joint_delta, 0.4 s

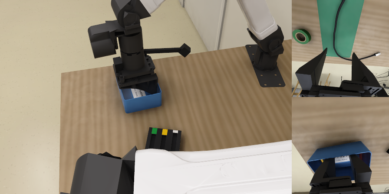R joints 16 32 87 62 90 2, 397 -200 19, -3 -1 -100, -25 97 0, 40. L joints 1 24 78 77 90 4, 398 292 109, 2 0 -100, -6 100 0, 75. Camera 392 412 599, 3 -70 -71, -100 0 -4

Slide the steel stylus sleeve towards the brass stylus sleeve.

R499492500459501497499
